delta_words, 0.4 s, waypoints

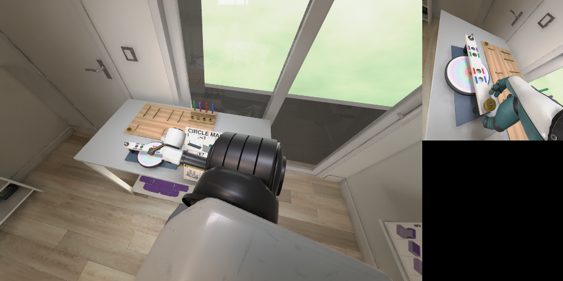R -214 632 410, 0 100 -1, -61 1 80, 51, tips 15 13 124, 24 78 125, 6 81 125, -10 41 66, -21 39 60. Base. Head -67 53. Camera 1549, 0 80 60, 100 0 0

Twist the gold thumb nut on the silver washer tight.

R right 0 close 13t500506500i500493500m500492500r500500499l499500500 B500500500 E500500
